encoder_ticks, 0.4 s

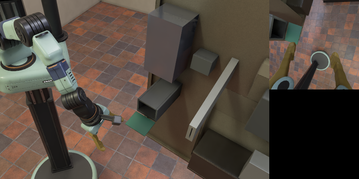R joints -29 55 91 47 32 -49, 343 255 1048, -4 42 -91, 60 -71 -36, 100. Torso joints 940. Camera 834 159 1739, -67 24 -70, 30 95 4
1722,2670,3088,2580,2416,1495,100,940

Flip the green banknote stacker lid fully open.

done
